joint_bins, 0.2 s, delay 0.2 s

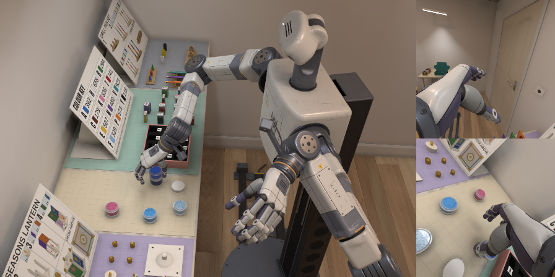R joints 49 46 -78 117 23 -70 68, 494 -137 890, 0 -1 -100, 99 13 0, 67, tips 15 5 124, 24 88 125, 6 88 125, -10 41 66, -21 39 59. L joints -33 85 88 143 46 -109 104, 374 466 1402, 81 18 -56, -10 -90 -43, 96, tips 15 12 123, 21 -106 124, 4 -106 125, -13 -107 122, -28 -104 102. Torso joints 776. Base. Camera 575 1041 2192, -17 -71 -69, -98 20 3

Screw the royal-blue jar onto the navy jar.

172 141 79 115 196 177 41 180 128 128 128 128 128 128 128 128 128 128 128 128 128 128 128 128 128 128 128 128 128 128 255 128 128 128 128 128 128 128 128 128 128 128 128 128 128 128 128 128 128 128
